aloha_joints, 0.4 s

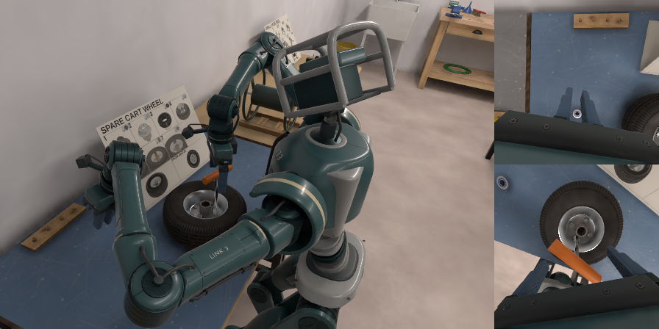R joints 129 5 -100 108 -54 75 56, 288 54 209, 1 0 -100, 63 -78 1, 110. L joints 93 71 -75 117 -98 96 34, 445 335 192, 32 9 -94, -16 -98 -14, 17. Torso joints 380. Base. Camera -83 836 844, 29 -78 -56, -91 -40 10
[1.623, 1.239, -1.313, 2.043, -1.712, 1.671, 0.592, 0.16, 2.245, 0.091, -1.740, 1.892, -0.947, 1.305, 0.972, 1.00, 0.380, 0.000, 0.000, 0.000]

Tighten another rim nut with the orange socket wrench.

[1.623, 1.239, -1.313, 2.044, -1.712, 1.671, 0.593, 0.16, 2.083, 0.108, -1.600, 1.895, -1.082, 1.445, 0.072, 1.00, 0.380, 0.000, 0.000, 0.000]
